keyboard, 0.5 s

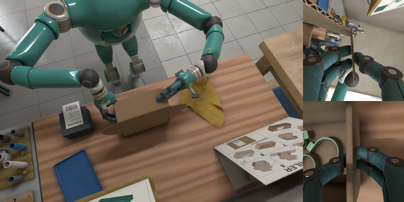R -150 799 232, 30 88 -36, -92 17 -36, 4, tips 0 -12 144, 12 9 146, -12 10 146. L 40 625 254, -81 5 -58, 8 -98 -19, 0, tips 0 6 145, 12 -9 146, -12 -6 146. Base. Camera 1646, 1 93 36, 100 -1 0

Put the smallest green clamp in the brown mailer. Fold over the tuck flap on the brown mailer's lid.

R> d7 w3 e1 x4 L> d8 f21 w1 k28 l10
